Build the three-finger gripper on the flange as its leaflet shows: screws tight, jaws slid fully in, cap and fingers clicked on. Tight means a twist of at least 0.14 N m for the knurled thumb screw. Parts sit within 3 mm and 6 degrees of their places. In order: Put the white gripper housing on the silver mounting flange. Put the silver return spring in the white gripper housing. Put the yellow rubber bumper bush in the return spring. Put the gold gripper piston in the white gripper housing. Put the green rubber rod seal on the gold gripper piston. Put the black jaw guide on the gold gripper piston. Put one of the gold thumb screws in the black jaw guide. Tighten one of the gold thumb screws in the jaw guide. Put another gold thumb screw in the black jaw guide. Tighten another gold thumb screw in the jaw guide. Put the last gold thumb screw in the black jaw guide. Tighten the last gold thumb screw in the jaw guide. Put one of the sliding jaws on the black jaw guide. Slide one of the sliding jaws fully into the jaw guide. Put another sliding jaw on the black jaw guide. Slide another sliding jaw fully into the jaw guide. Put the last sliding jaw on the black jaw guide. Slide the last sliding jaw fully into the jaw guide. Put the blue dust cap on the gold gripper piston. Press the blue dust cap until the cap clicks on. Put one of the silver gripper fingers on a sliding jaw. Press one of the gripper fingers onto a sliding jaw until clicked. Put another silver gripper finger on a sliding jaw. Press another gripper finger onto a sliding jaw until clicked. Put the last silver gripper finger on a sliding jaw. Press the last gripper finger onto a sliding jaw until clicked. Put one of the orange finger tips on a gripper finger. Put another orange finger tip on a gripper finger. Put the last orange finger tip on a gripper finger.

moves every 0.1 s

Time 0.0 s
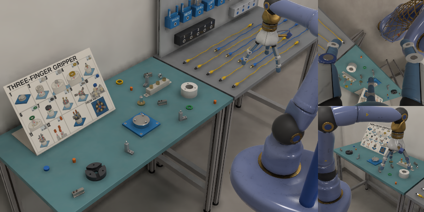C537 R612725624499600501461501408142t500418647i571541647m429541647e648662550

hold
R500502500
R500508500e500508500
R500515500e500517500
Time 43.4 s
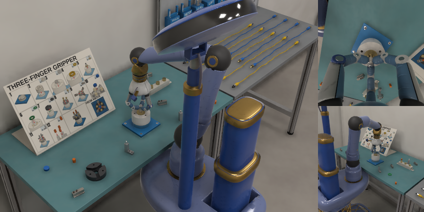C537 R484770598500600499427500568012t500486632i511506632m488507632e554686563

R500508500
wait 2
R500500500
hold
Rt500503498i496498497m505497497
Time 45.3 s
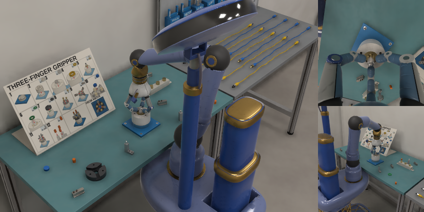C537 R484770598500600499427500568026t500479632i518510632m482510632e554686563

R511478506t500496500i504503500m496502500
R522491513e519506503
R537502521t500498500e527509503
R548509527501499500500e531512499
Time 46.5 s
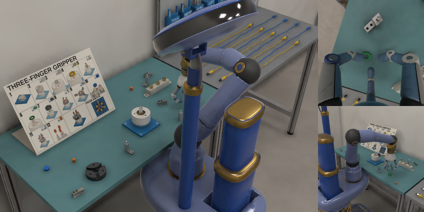C537 R536782628498600500425499566035t500475632i522513632m478512632e582700564

R512512507
R504506502
R500502500
hold
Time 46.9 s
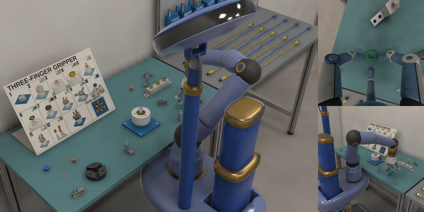C537 R539785630499600500425499566035t500475632i522513632m478512632e583701565

R500500501
hold
R500501500
R500506500501499500500
R500511501
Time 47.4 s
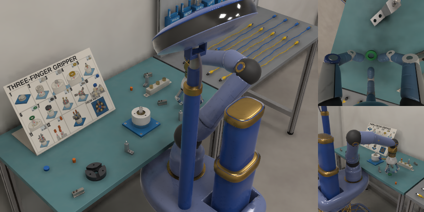C537 R539787630499600501425499566035t500475632i522513632m478512632e583701565

R499512501
R500511500
R500509500
R500507500
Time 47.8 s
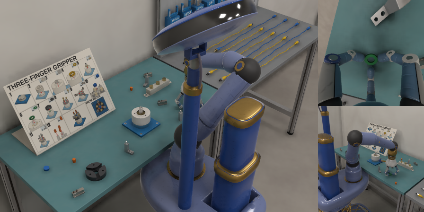C537 R539792630499600501424499565035t500475632i522513632m478512632e583701567

R500504500
hold
hold
Rt500504500i498498500m502499500
Rt500506500i496497500m504498500
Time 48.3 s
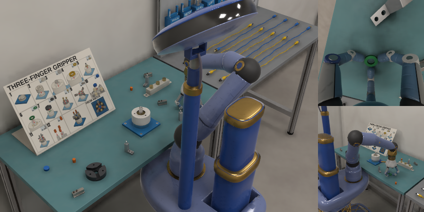C537 R539793630499600501424499565034t500476632i521513632m478512632e583701567

hold
Rt500501500i496498500m504498500
Rt500499500i499499500m501499500
Rt500501499i496498498m504498498
Rt500502498i496498497m504498497
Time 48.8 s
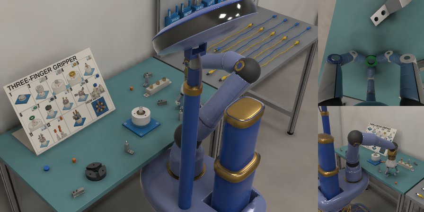C537 R539792630499600501424498565028t500479632i519511633m481511633e583701567

hold
hold
R500500500
R500499500
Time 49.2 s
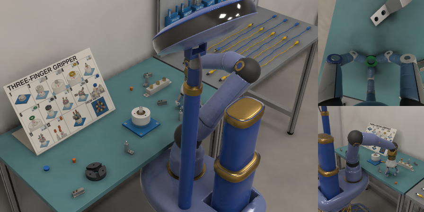C537 R539792630499600501424499565027t500479632i519511632m482510632e583701567

R500498500
R499497500
R495492498t500502499i496498498
R490487494
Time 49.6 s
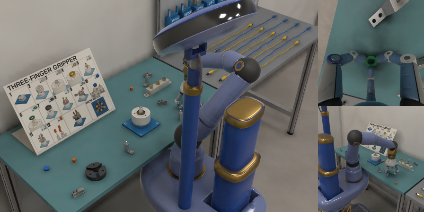C537 R537790629499600501424498565026t500479632i518511632m482510632e582701566

R479480488e494494494
R468476482t500503499i496498498m504498498e491492494
R459474477500501500500e487490494
R456474475e485490496
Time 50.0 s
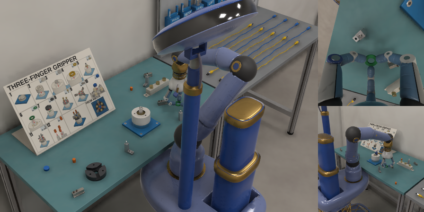C537 R523779621500600502425499566025t500479632i518510631m482510631e578697563

R454475475499501501500e484490499
R453476474e483490501
R452477473499501501500e481490503
R452478473e478489503
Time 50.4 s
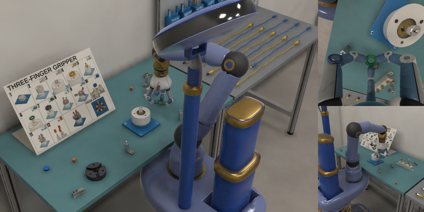C537 R503769609500600502426499567025t500479632i518510632m482510631e570692563

R453481474e475489503
R456485475500501501500e475490502
R465491480
R476498486
